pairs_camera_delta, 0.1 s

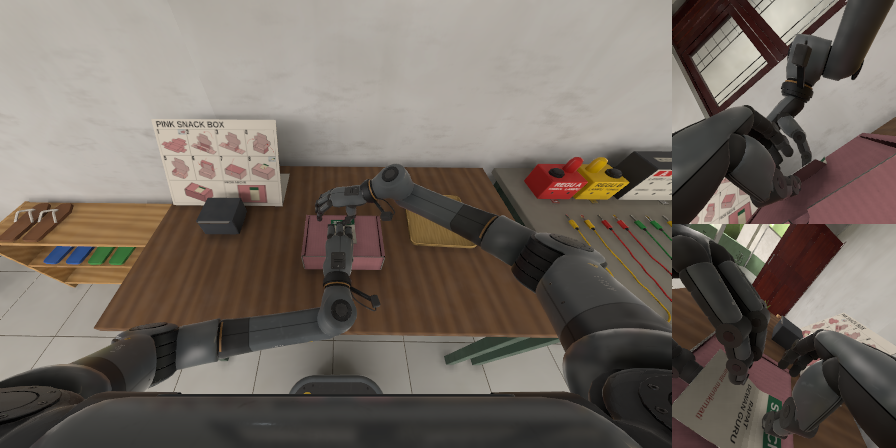R -10 -16 702, -32 56 76, -94 -29 -18, 59, tips 17 9 123, 27 84 125, 6 85 125, -16 85 121. L 21 39 642, 1 -28 96, 0 96 28, 25, tips 17 -23 123, 25 -65 125, 6 -65 124, -14 -65 121. Base. Head 0 52. Camera 1427, 0 -62 -78

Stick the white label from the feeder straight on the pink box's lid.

R: position x=+1 y=+7 z=+9 rotation rx=+0.1 ry=-0.7 rz=+0.4 grip=+7 thumb thumb_x=-3 thumb_y=-6 thumb_z=+1 index index_x=+0 index_y=+0 index_z=+0 middle middle_x=+0 middle_y=-1 middle_z=+1 ring ring_x=+0 ring_y=-1 ring_z=+0 | L: position x=+0 y=+2 z=-1 rotation rx=-0.2 ry=+0.0 rz=+0.0 grip=-1 thumb thumb_x=-1 thumb_y=-2 thumb_z=+0 index index_x=+0 index_y=+0 index_z=+0 middle middle_x=+0 middle_y=+1 middle_z=+0 ring ring_x=+0 ring_y=+0 ring_z=+0 | base forward=+0 left=+0 turn_left=+0.0
